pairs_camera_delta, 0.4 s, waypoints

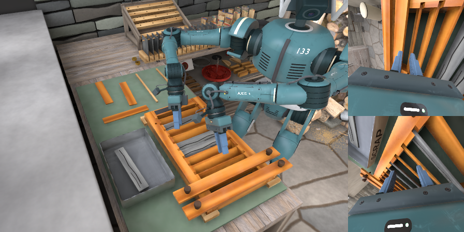R 17 31 962, 8 97 24, 16 -25 96, 56. L 172 118 838, 20 97 10, -29 -4 96, 20. Base. Camera 1544, 0 -76 -66

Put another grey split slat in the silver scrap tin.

R: position x=-115 y=-52 z=+65 rotation rx=+10.6 ry=+19.9 rz=+11.8 | L: position x=-2 y=+1 z=+5 rotation rx=-3.0 ry=+1.5 rz=-1.2 | base forward=+0 left=+0 turn_left=+0.0
